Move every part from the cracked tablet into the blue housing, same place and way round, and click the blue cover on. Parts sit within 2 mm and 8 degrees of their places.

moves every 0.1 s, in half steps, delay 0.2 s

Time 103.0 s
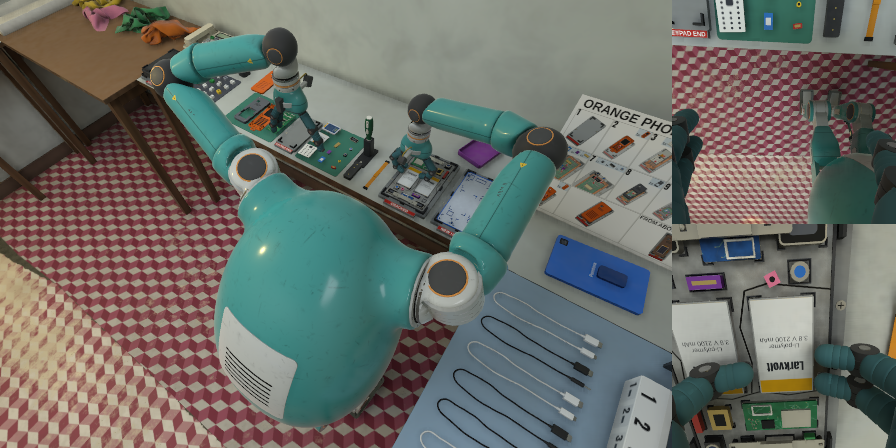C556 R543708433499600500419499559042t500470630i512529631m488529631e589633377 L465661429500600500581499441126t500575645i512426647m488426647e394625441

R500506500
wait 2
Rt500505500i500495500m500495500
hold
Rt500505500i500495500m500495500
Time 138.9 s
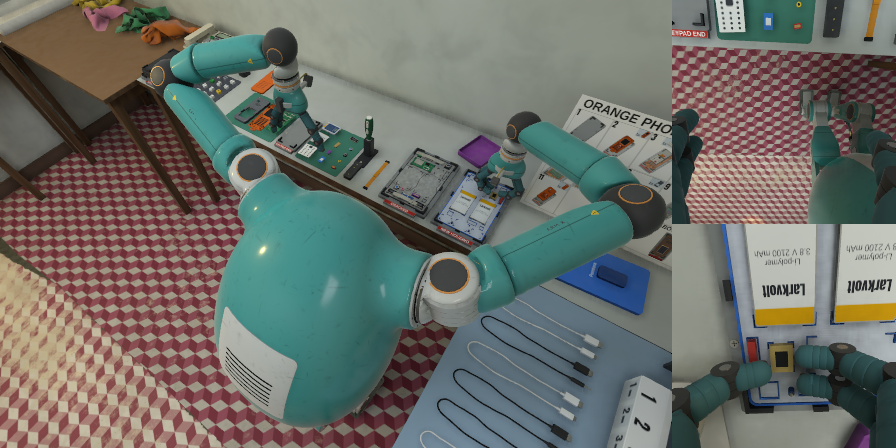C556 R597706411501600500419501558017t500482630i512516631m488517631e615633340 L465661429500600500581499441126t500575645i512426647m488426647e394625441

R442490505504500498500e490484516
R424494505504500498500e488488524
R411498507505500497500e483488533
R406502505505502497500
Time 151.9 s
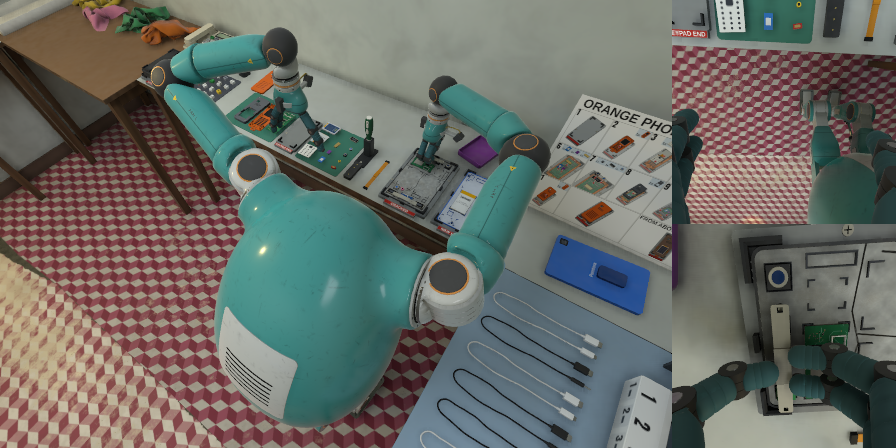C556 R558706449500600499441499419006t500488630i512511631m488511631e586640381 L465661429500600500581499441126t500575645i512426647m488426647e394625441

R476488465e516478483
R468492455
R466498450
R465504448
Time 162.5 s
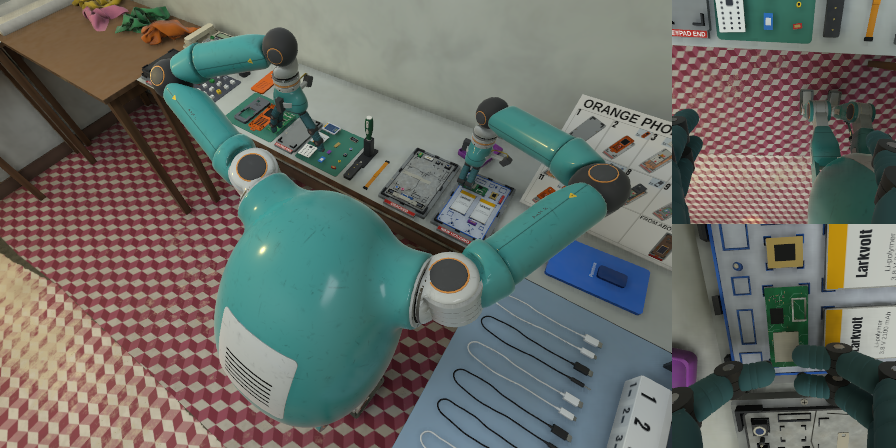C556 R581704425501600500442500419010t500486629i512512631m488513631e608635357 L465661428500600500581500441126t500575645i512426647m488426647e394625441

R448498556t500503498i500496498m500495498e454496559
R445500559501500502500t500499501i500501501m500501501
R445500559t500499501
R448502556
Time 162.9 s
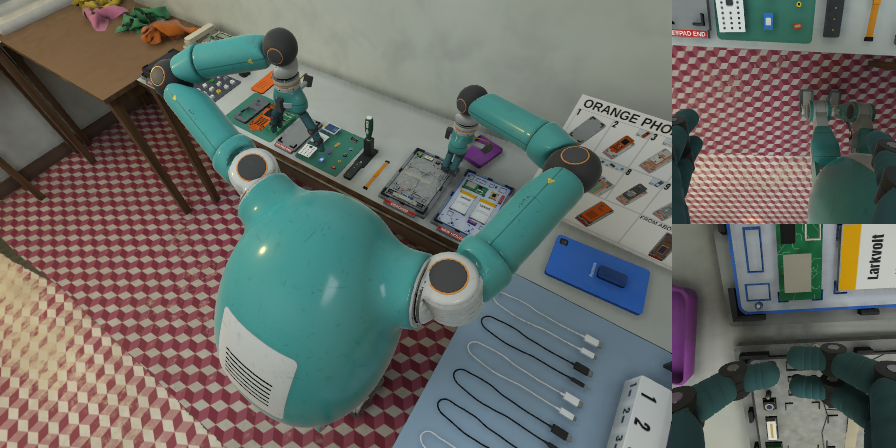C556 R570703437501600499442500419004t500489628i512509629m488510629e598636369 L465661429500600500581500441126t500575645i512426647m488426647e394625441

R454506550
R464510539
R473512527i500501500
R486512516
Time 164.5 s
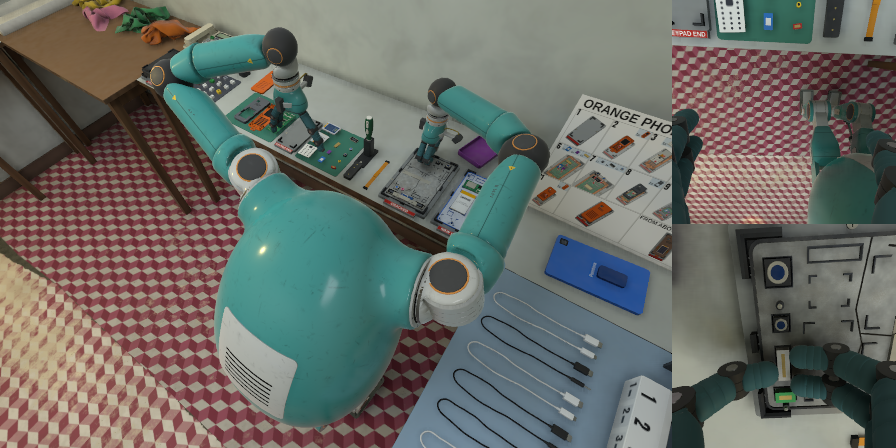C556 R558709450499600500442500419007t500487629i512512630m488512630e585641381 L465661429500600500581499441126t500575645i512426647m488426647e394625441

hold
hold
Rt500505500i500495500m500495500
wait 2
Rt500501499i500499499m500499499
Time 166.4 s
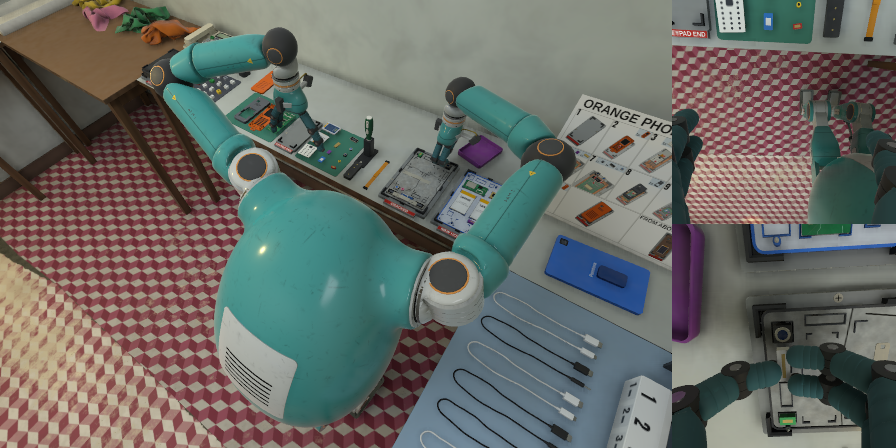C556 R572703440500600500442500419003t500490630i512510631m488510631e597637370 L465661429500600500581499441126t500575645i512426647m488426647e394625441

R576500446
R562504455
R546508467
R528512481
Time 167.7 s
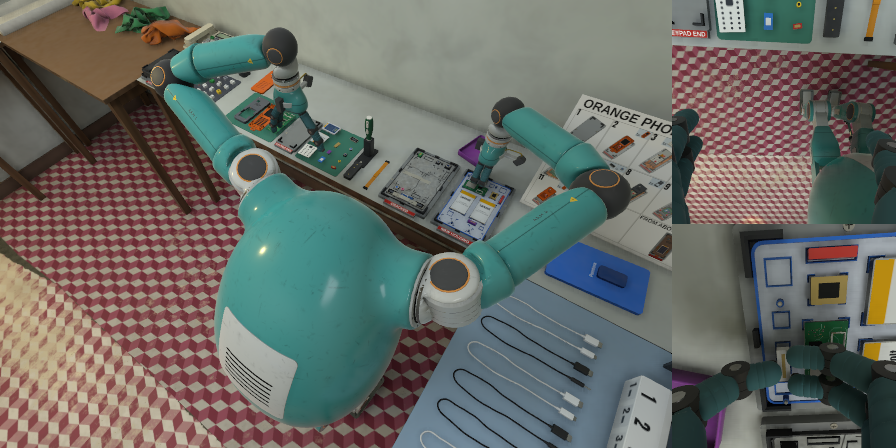C556 R592707425500600500442500419003t500490630i512510631m488510631e610639354 L465661429500600500581499441126t500575645i512426647m488426647e394625441

hold
R500502500
hold
hold
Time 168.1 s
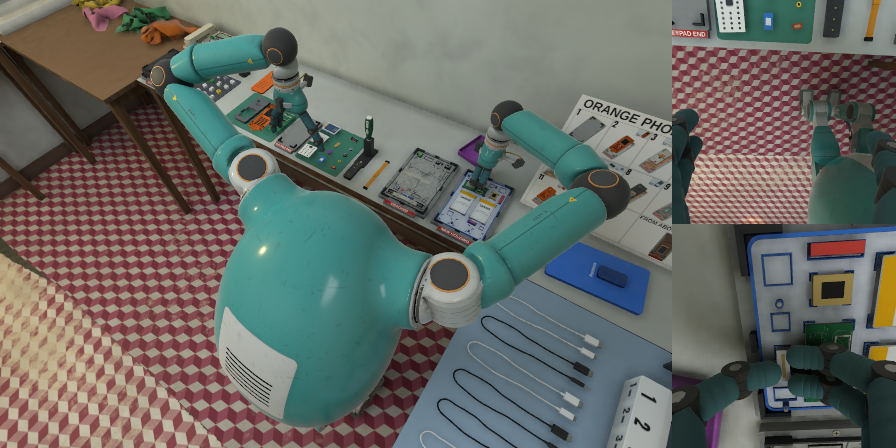C556 R592709425499600500442500419003t500489630i512510631m488510631e610638354 L465661429500600500581499441126t500575645i512426647m488426647e394625441

Rt500502499i500498499m500498499
Rt500500499i500499500m500499500
Rt500498500i500502500m500502500
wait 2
Rt500499500
R500498500
R500496500
R500492500
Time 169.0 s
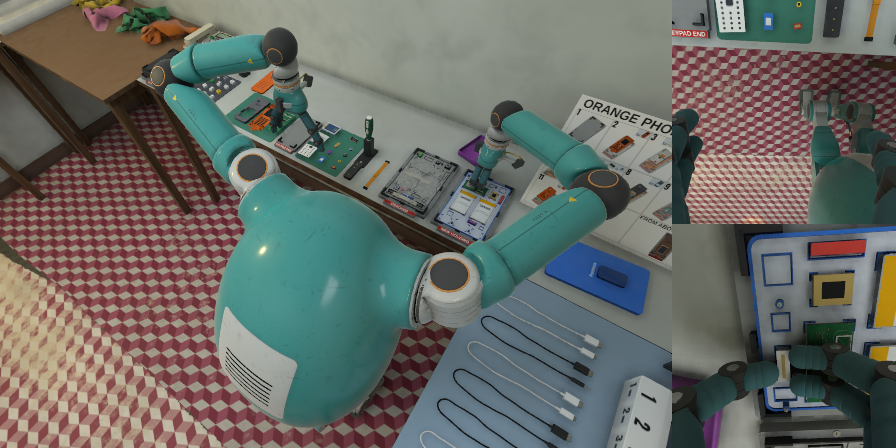C556 R592709425499600500442500419007t500488630i512512631m488511631e610638354 L465661429500600500581499441126t500575645i512426647m488426647e394625441

R500488500
R500488500
hold
hold
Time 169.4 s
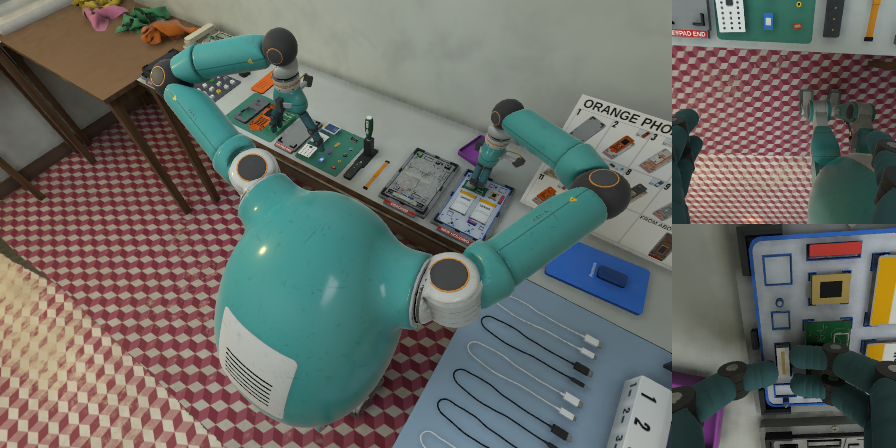C556 R592707425499600500442500419007t500487630i512512631m488512631e610638354 L465661429500600500581499441126t500575645i512426647m488426647e394625441

hold
R494492505t500499500i500501500m500501500
R482484514
R466484526502500504500
R449488537505500504500
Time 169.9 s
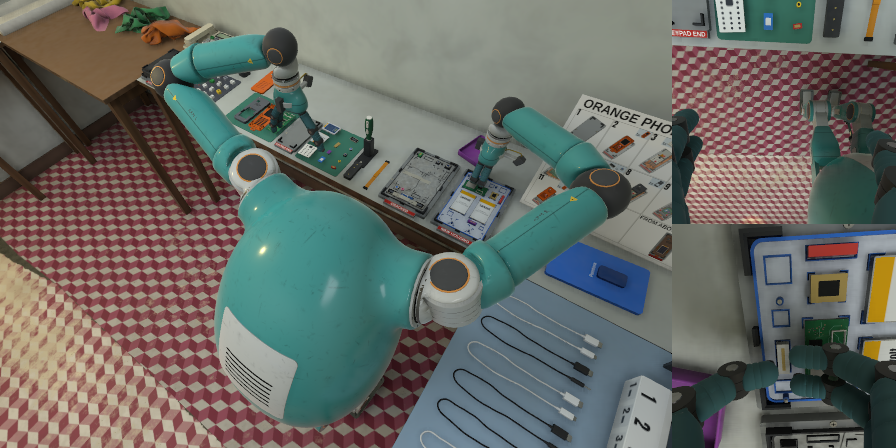C556 R591705426499600500442500419008t500487630i512512631m488512631e609637355 L465661429500600500581499441126t500575645i512426647m488426647e394625441

R432494548505500504500e469498545
R420498559505500506500e459502557
R421502556504500507500e457504556
R431506549503500505500
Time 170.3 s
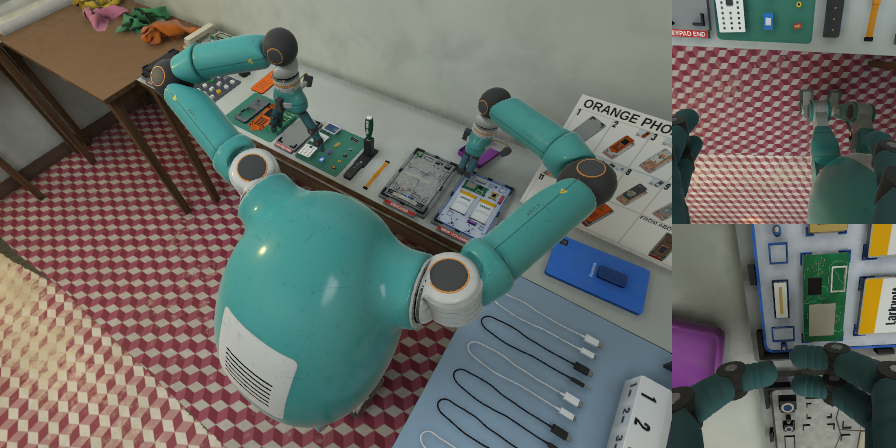C556 R579703435496600503442500419009t500487630i512512631m488512631e603637365 L465661429500600500581500441126t500575645i512426647m488426647e394625441

R449508537505500504500
R465512524
R480512514
R490510507
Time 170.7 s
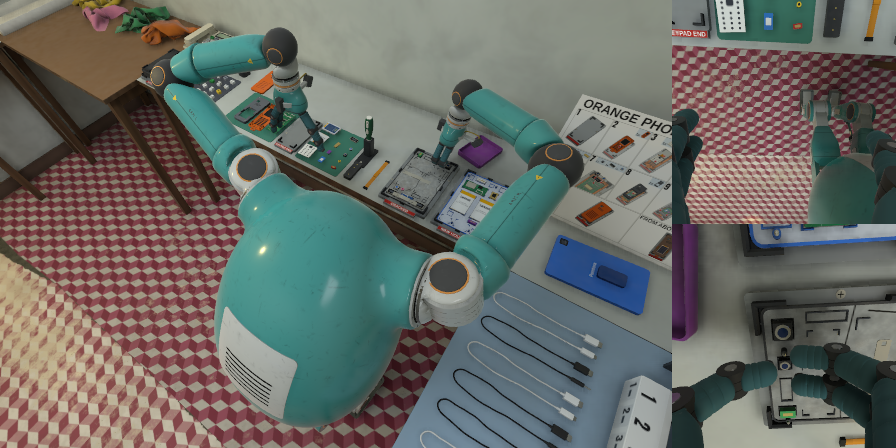C556 R565705445492600505442500419009t500487630i512512631m488512631e596639373 L465661429500600500581499441126t500575645i512426647m488426647e394625441

hold
R500504500
R502502499501500502500
hold
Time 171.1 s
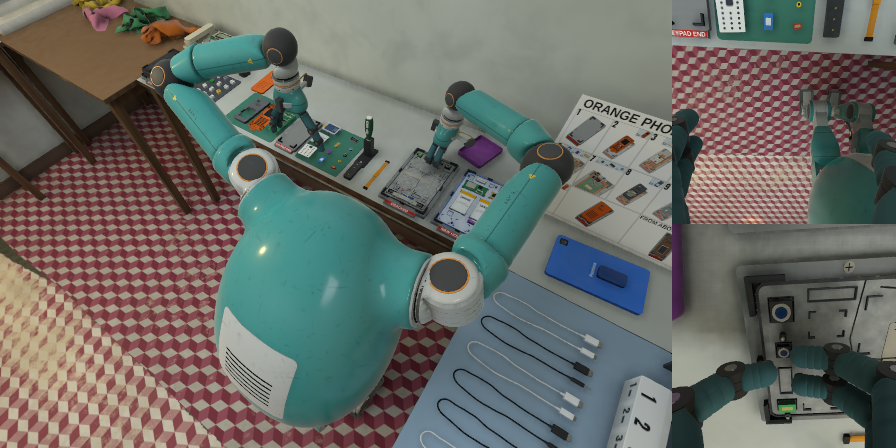C556 R563706446492600505442500419009t500487630i512512631m488512631e595640374 L465661429500600500581499441126t500575645i512426647m488426647e394625441

hold
R500504500500502500500
R500508500501504502500
R500510500
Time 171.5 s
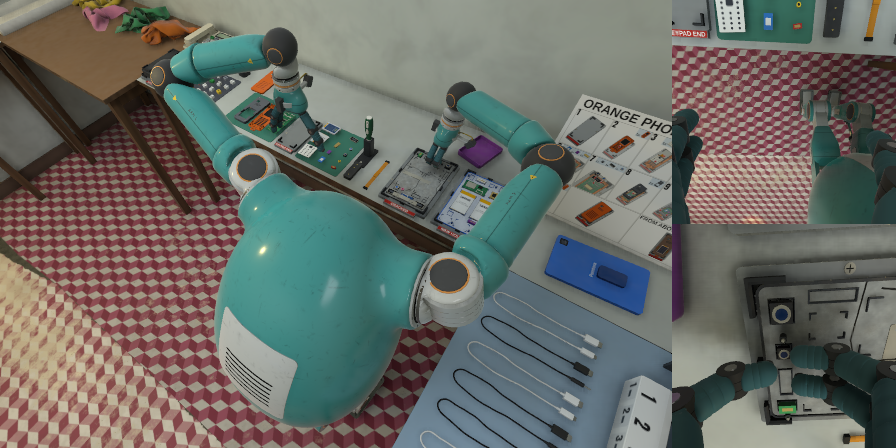C556 R563706446491599506441500419009t500487630i512512631m488512631e595641374 L465661429500600500581499441126t500575645i512426647m488426647e394625441

R500508500
hold
R500502500
hold
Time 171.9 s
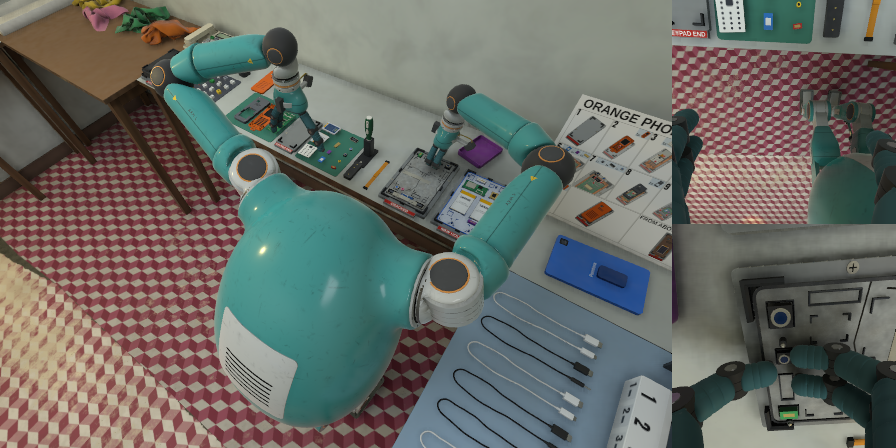C556 R563708446491599506440499420009t500487630i512512631m488512631e595642373 L465661429500600500581499441126t500575645i512426647m488426647e394625441

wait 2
Rt500505500i500495500m500495500
hold
Rt500505500i500495500m500495500
Rt500499499i500499499m500495499
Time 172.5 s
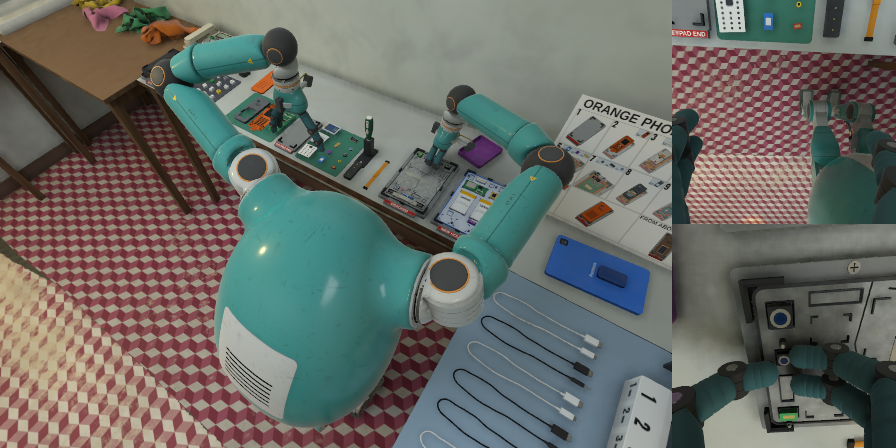C556 R563708446491599506440499420004t500489630i512510631m488509631e595642373 L465661429500600500581499441126t500575645i512426647m488426647e394625441

Rt500501498i500497498m500499499
Rt500502498
R500498500t500503498i500496498m500500499
R500492500
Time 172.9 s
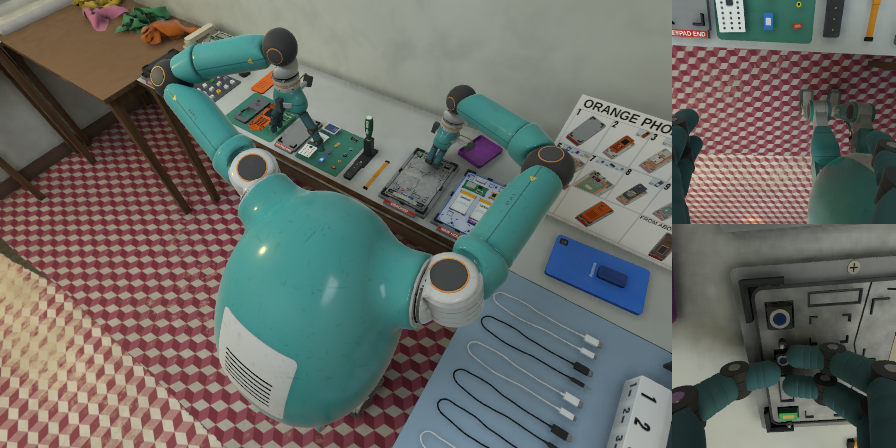C556 R563708446491599506440499420002t500489630i512510631m488506630e595642373 L465661429500600500581499441126t500575645i512426647m488426647e394625441

R500490500
hold
hold
hold
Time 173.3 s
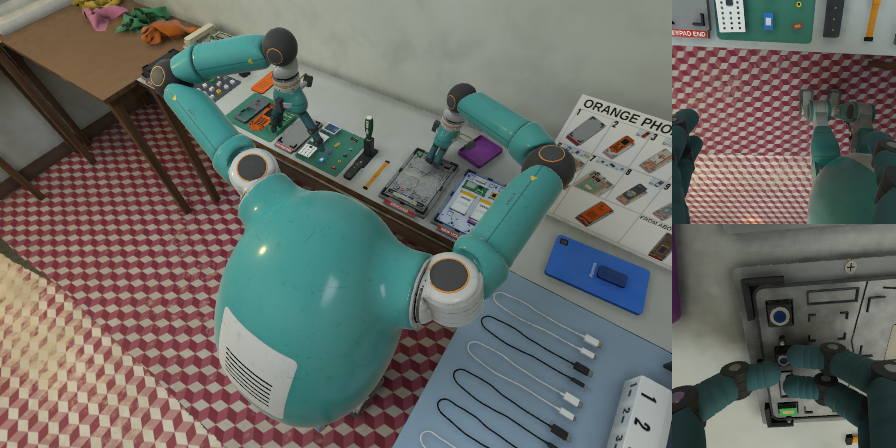C556 R563707446491599506440499420002t500489629i512510632m488506630e595641373 L465661429500600500581499441126t500575645i512426647m488426647e394625441

R500494500
R504486498
R515482490
R529486478500502500500
R545490468500504500500e531486464
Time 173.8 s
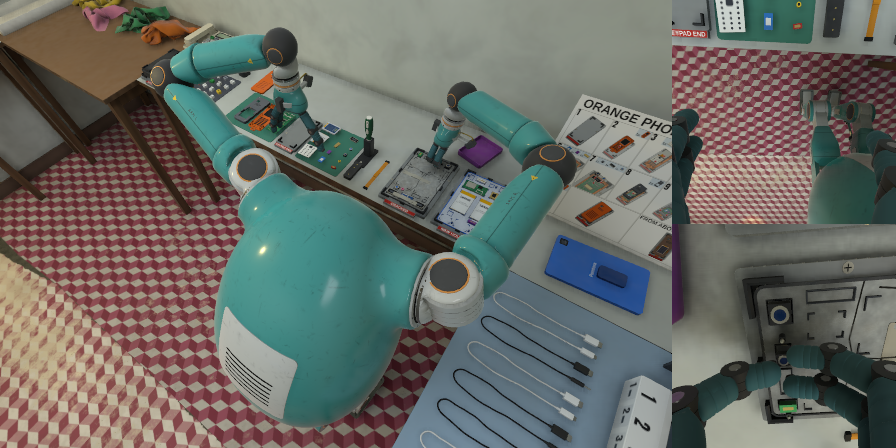C556 R564705446491599506440499420002t500489629i512510632m488506630e596640372 L465661429500600500581499441126t500575645i512426647m488426647e394625441

R556494460500504500500e537486454
R562496455500504500500e541494448
R565502451e540500446
R566500453500504500500e535494446
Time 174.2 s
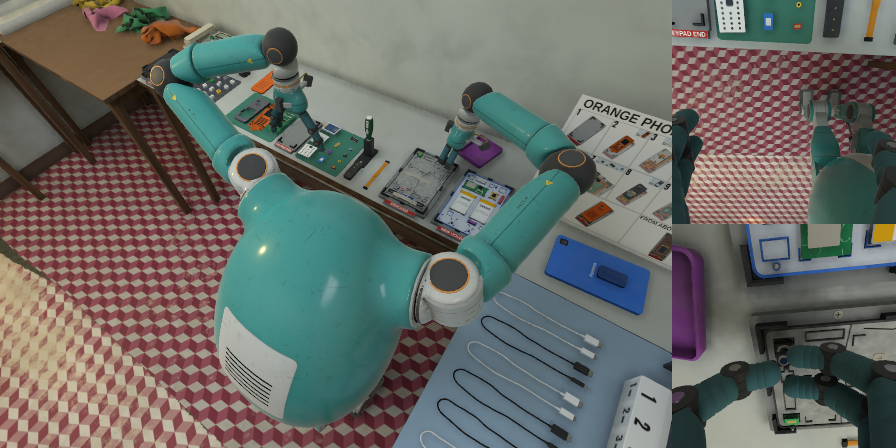C556 R574703438491599507438500421002t500489629i512510632m488506630e604638362 L465661429500600500581499441126t500575645i512426647m488426647e394625441

R566502453
R562502455498504501500
R556504460
R543508469499502498500
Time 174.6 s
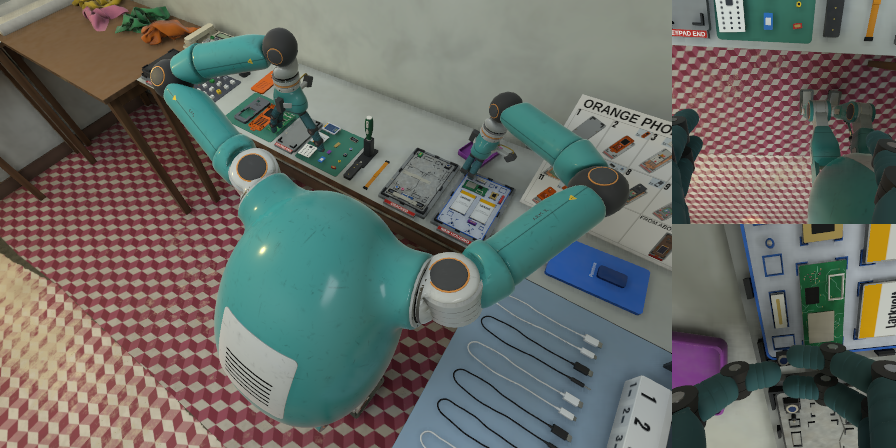C556 R589703428491599507436500423002t500489629i512510632m488506630e612638350 L465661429500600500581499441126t500575645i512426647m488426647e394625441

R531510477499502498500
R519510488
R509510495500502500500
hold
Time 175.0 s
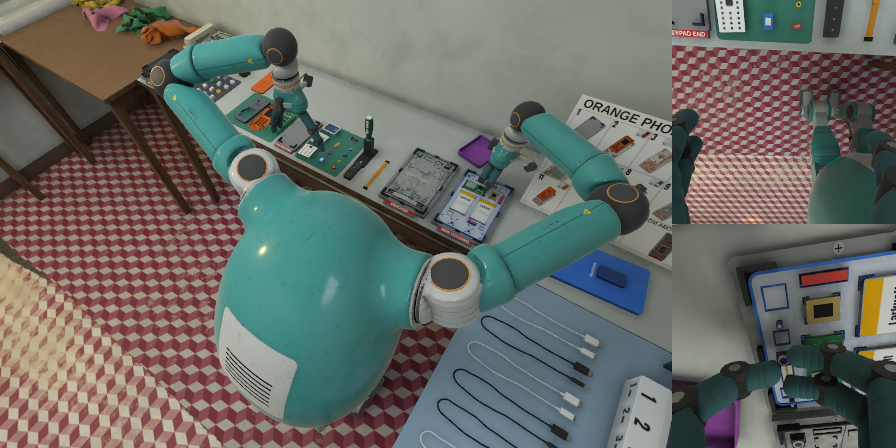C556 R597705422491599507435499424002t500489629i512510632m488506630e614639345 L465661429500600500581499441126t500575645i512426647m488426647e394625441

R500502500500500500500
hold
hold
R500504500
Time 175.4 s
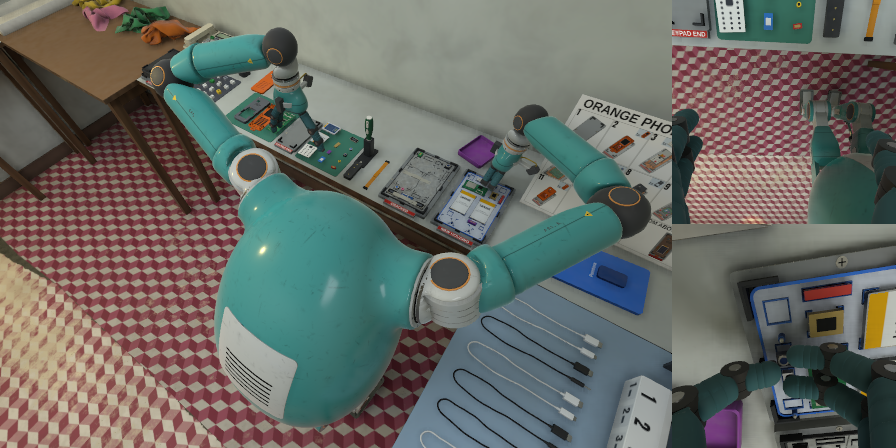C556 R598706422491599507434500425002t500489629i512510632m488506630e615639344 L465661429500600500581499441126t500575645i512426647m488426647e394625441

R499510498
R499512498
R500510500
hold
hold
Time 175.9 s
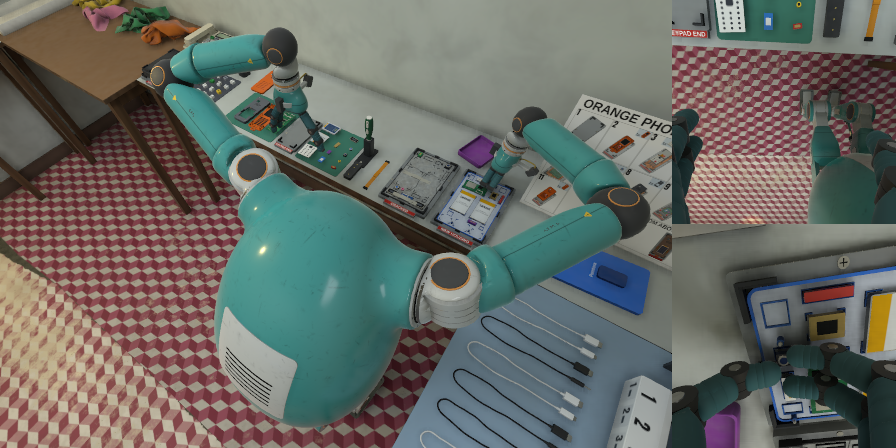C556 R598708421491599507434500425002t500489629i512510632m488506630e615640344 L465661429500600500581499441126t500575645i512426647m488426647e394625441

hold
Rt500501500i500498499
Rt500499500i500499500
Rt500498500i500502500m500502500
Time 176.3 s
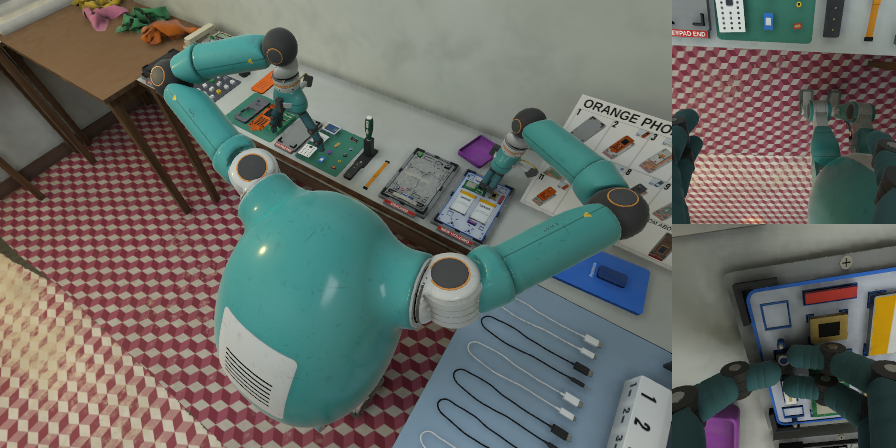C556 R598708421491599507434500425002t500489629i512510632m488506630e615640345 L465661429500600500581499441126t500575645i512426647m488426647e394625441

Rt500497500i500503500m500503500
Rt500498500m500505500
Rm500504501
R500498500i500500499
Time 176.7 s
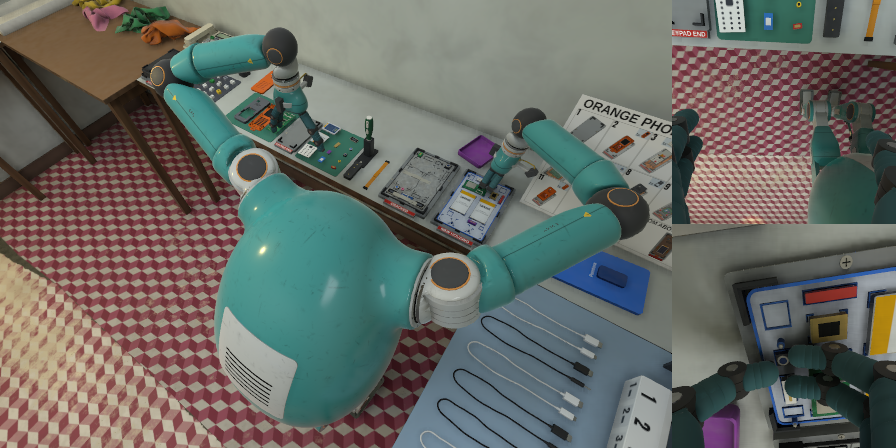C556 R598708421491599507434500425007t500487630i512512632m488509629e615640345 L465661429500600500581499441126t500575645i512426647m488426647e394625441

R500496500
R500492500
R500488500m500501500
R500488500
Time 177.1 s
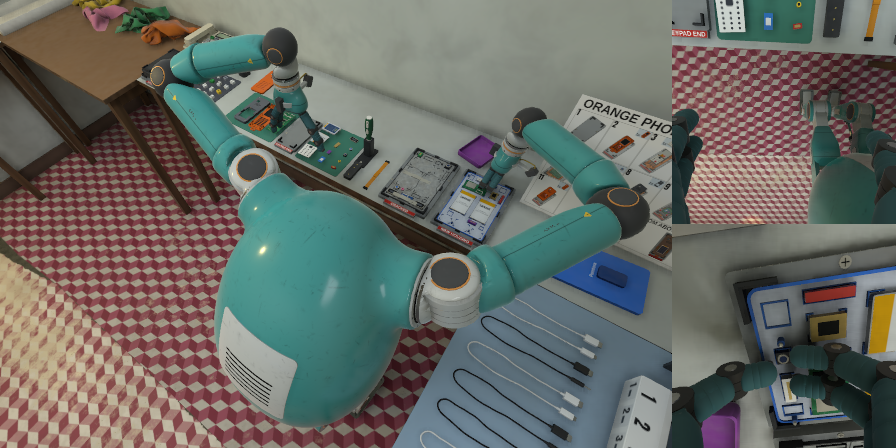C556 R598707422491599507434500425008t500486630i512512631m488511630e615640344 L465661429500600500581499441126t500575645i512426647m488426647e394625441

hold
hold
hold
R495494503500504500500e497490504
R487488509500512500500e495486507
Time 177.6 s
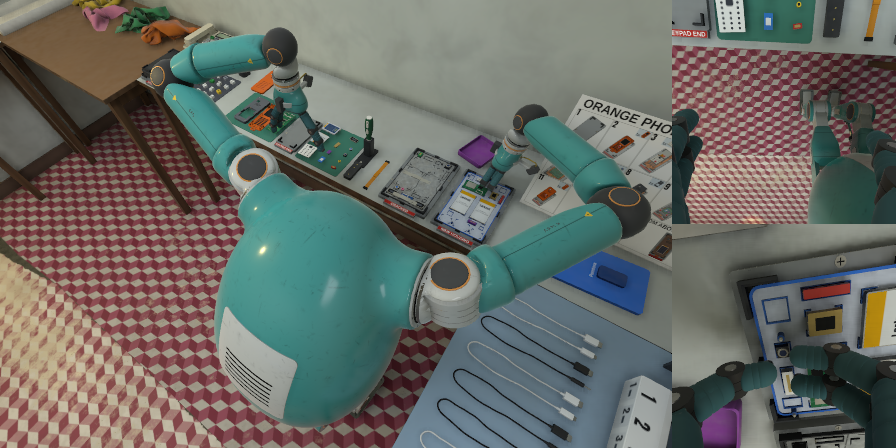C556 R598706422491599507434500425009t500486630i512512631m488512630e615639344 L465661429500600500581499441126t500575645i512426647m488426647e394625441

R474486520502524499500e492488515
R464490527503534501500e488492524
R452494533501544502500e483494533
R446498539500550500500e477492543
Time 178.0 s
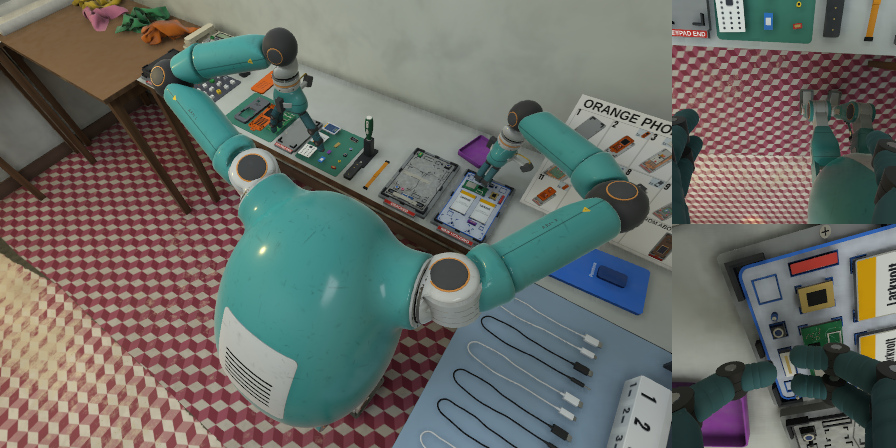C556 R593703425493599509423500437009t500486630i512512631m488512630e613637348 L465661429500600500581499441126t500575645i512426647m488426647e394625441

R441500543502552499500e472492550
R441500543502554499500e469490549
R442500541503556501500e465492551
R441498543503556501500e461492551
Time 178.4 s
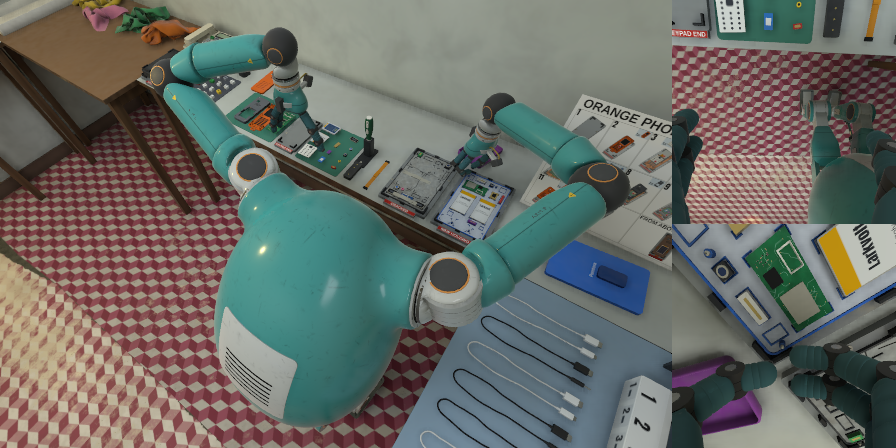C556 R580703434497599512404500471009t500486630i512512631m488512630e607635358 L465661429500600500581500441126t500575645i512426647m488426647e394625441

R441500543500554500500e457496553
R441500543500554500500e452496551
R443500542503556501500e450496552
R442500541503554501500e448496547
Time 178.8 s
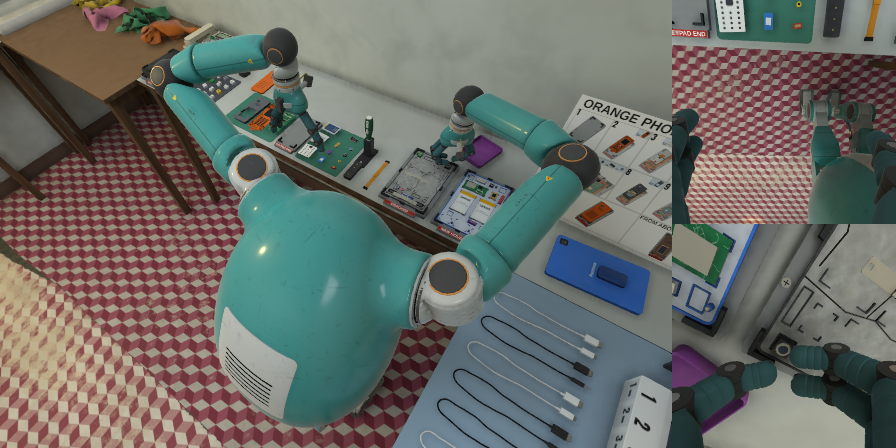C556 R568703444502599512401500512009t500486630i512512631m488512630e597634370 L465661429500600500581500441126t500575645i512426647m488426647e394625441

R447502538502550499500e445496546
R453506535502544499500
R464508527503534501500
R475512517500524500500
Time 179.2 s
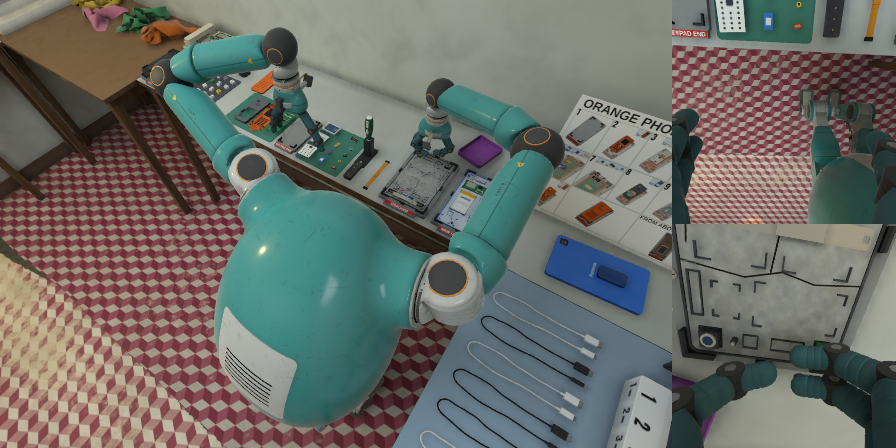C556 R556704452507599512412500548009t500486630i512512631m488512630e585633380 L465661429500600500581500441126t500575645i512426647m488426647e394625441

R487512509500514500500
R492510506
R497506504502502499500
R500502500
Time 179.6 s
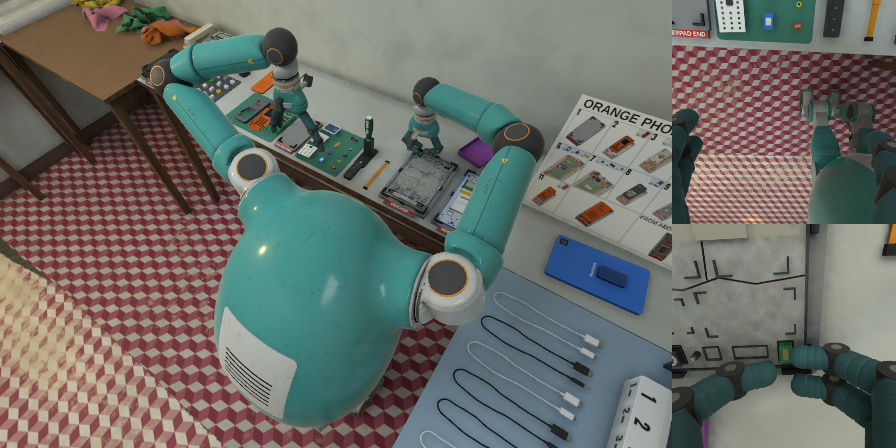C556 R552706455508599511419500558009t500486630i512512631m488512630e581635383 L465661429500600500581499441126t500575645i512426647m488426647e394625441

hold
hold
R500504500499500503500
R499510498
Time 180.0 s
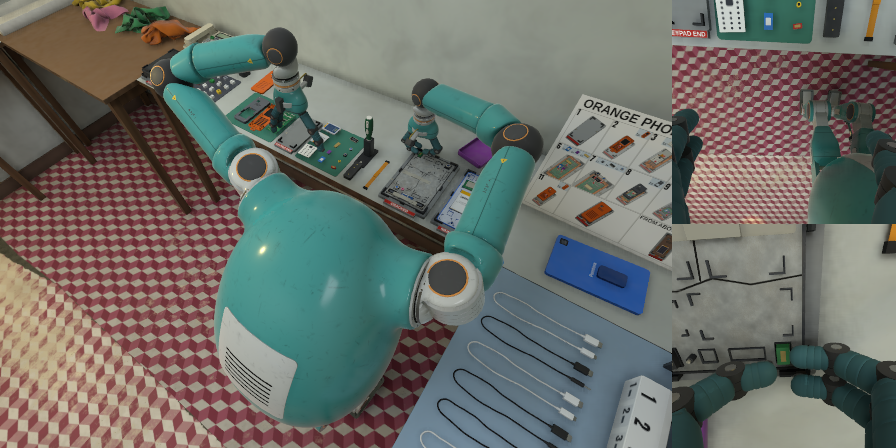C556 R552706455508599512419500558009t500486630i512512631m488512630e581635383 L465661429500600500581499441126t500575645i512426647m488426647e394625441

R501510497
R500508500
R500506500
hold
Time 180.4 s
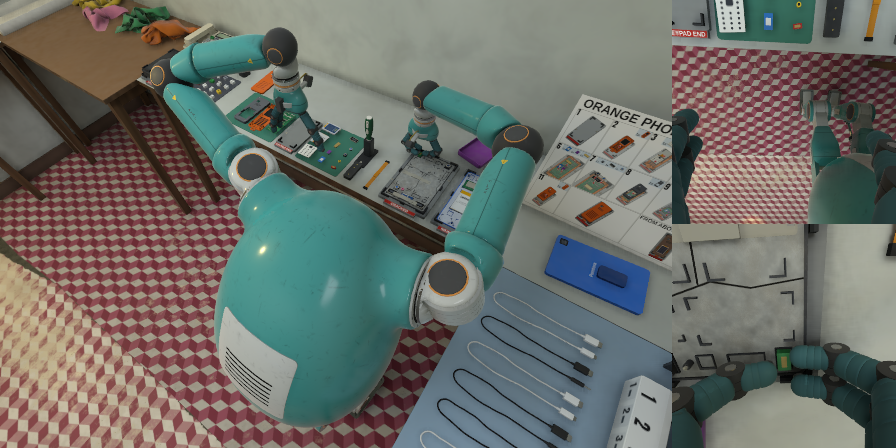C556 R552708455507599511419499559009t500486630i512512631m488512630e582636383 L465661429500600500581499441126t500575645i512426647m488426647e394625441

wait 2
Rt500505500i500495500m500495500
hold
Rt500505500i500495500
Rt500500499i500500499m500495500
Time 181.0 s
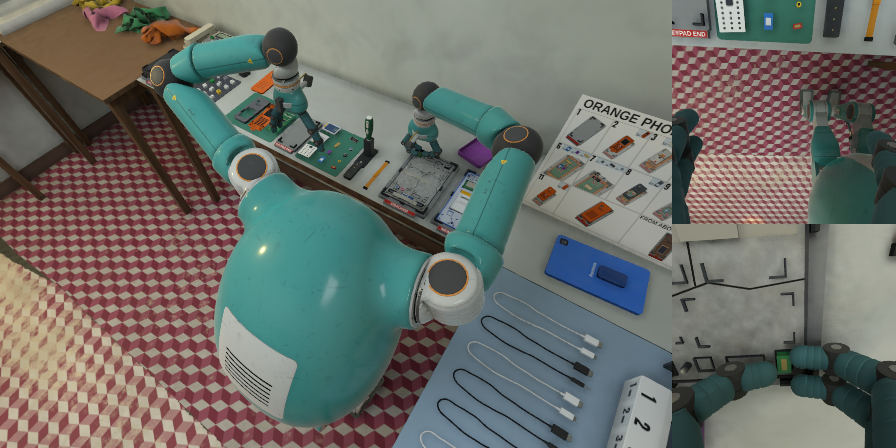C556 R552709455507599511419499559005t500488630i512510631m488510630e582637383 L465661429500600500581499441126t500575645i512426647m488426647e394625441

Rt500501498i500498498m500500499
Rt500502497i500497498m500500499
R500498500
R500492500t500503499
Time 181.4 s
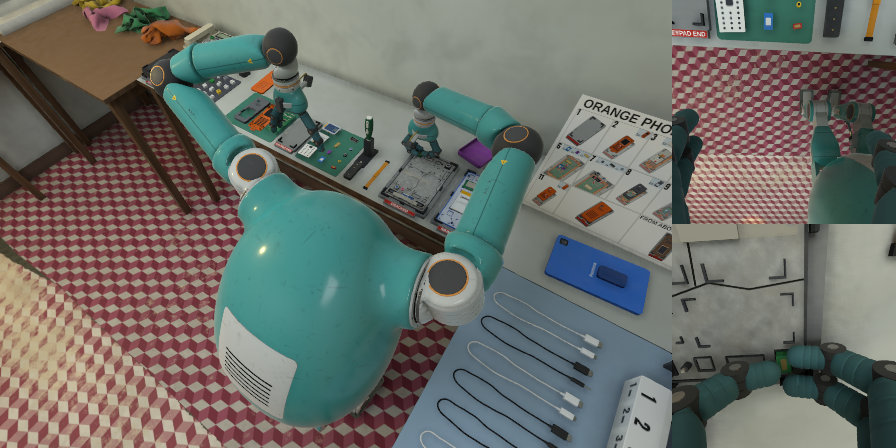C556 R552708455507599511419499559002t500489630i512510631m488506630e582637383 L465661429500600500581499441126t500575645i512426647m488426647e394625441

R500490500i500496499m500499500
hold
Ri500496498
hold
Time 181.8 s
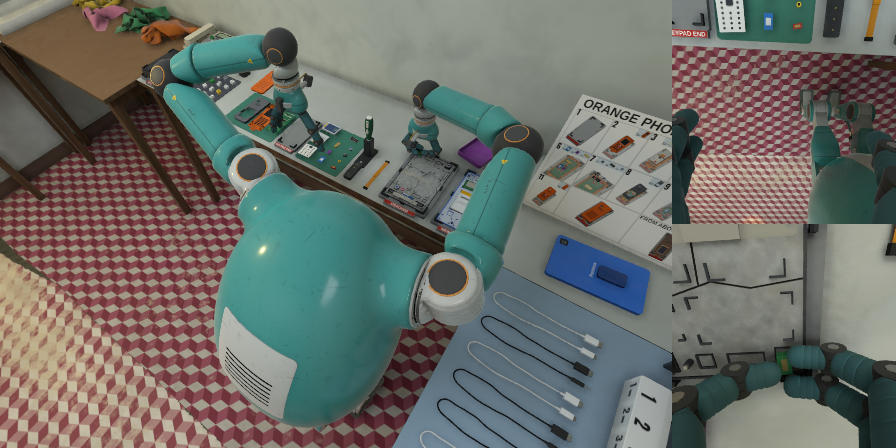C556 R552707455507599511419499559002t500489630i512510631m488507629e582636383 L465661429500600500581499441126t500575645i512426647m488426647e394625441

hold
R500492500
R504484498
R515482490500502500500
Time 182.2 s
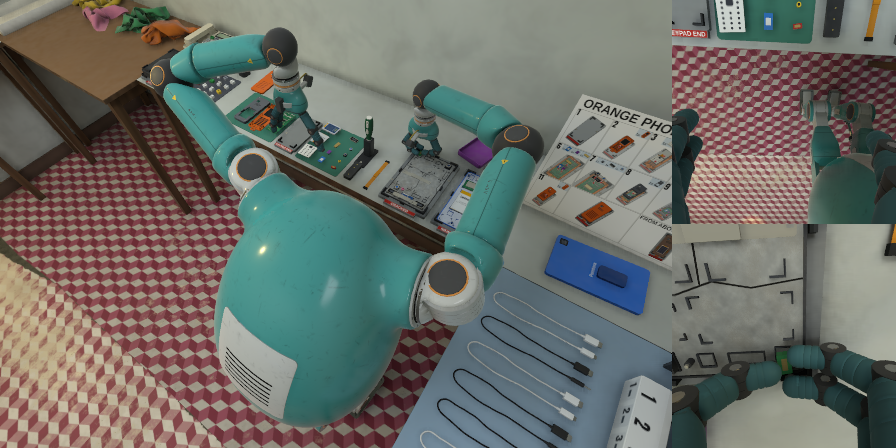C556 R552707455507599511419499559002t500489630i512510632m488506629e582636383 L465661429500600500581499441126t500575645i512426647m488426647e394625441

R528484479e528482479
R545488468500504500500e537480468
R556494460e549488459
R562498455498504501500e554494452
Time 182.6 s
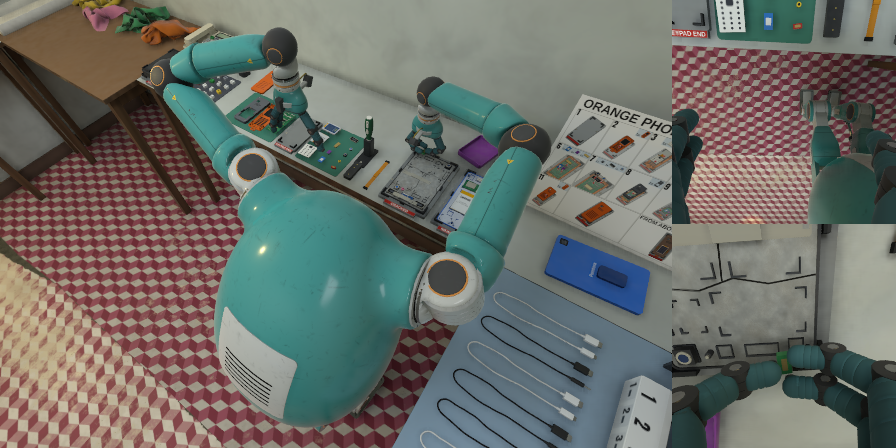C556 R557703452508599511420499559002t500489630i512510632m488506629e587632378 L465661429500600500581499441126t500575645i512426647m488426647e394625441

R566498453500504500500e550490452
R567502450500506500500e549488446
R565502451
R562502455500504500500
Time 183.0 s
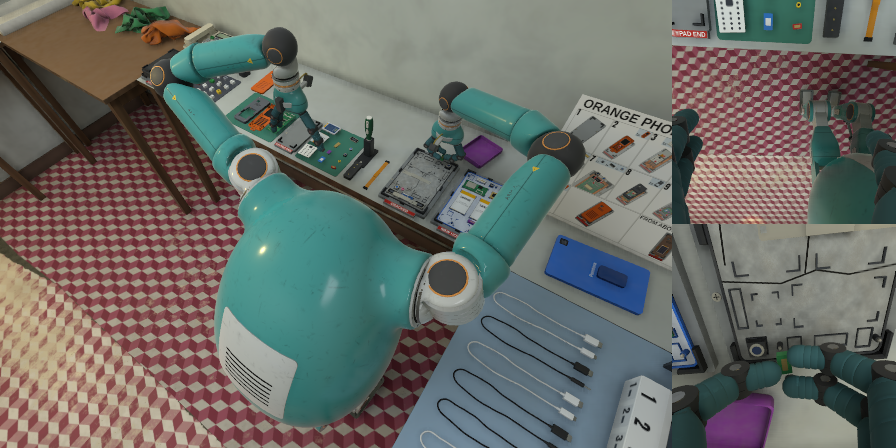C556 R571703442508599511422499562002t500489630i512510632m488506629e598630367 L465661429500600500581499441126t500575645i512426647m488426647e394625441

R558506459499504498500
R545508468
R531512477498502501500
R516512487
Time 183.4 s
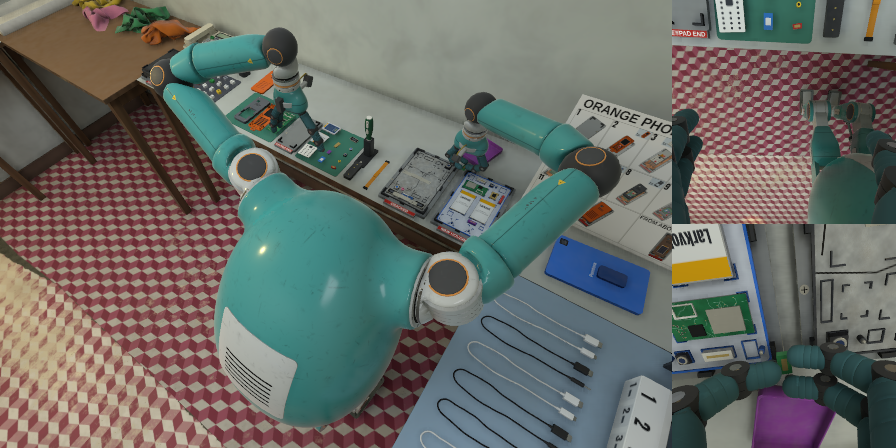C556 R584704432509599511423499564002t500489630i512510632m488506629e606631357 L465661429500600500581499441126t500575645i512426647m488426647e394625441

R506510495
R502506499
hold
hold
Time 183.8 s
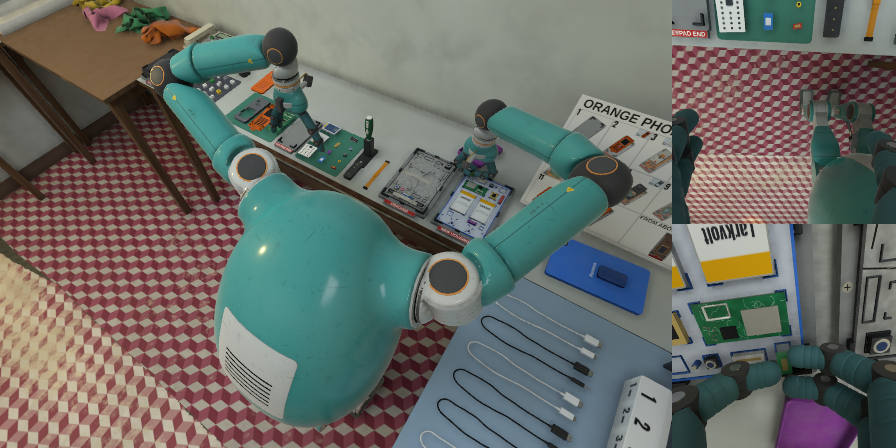C556 R587706430508599511424499565002t500489630i512510632m488506629e608632355 L465661429500600500581499441126t500575645i512426647m488426647e394625441

hold
R498504501
R497510499502500499500t500502499i500495497
R497512499
R500510500
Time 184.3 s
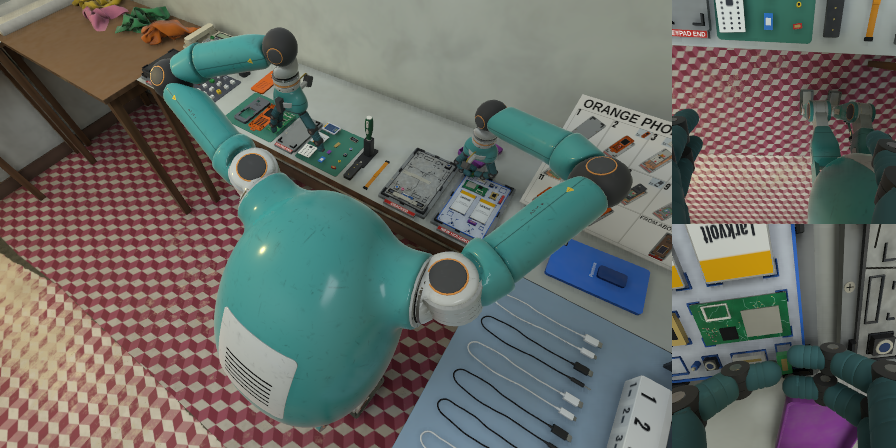C556 R587707430508599511424499565002t500489630i512510632m488506629e608632356 L465661429500600500581499441126t500575645i512426647m488426647e394625441

hold
hold
hold
Ri500496498
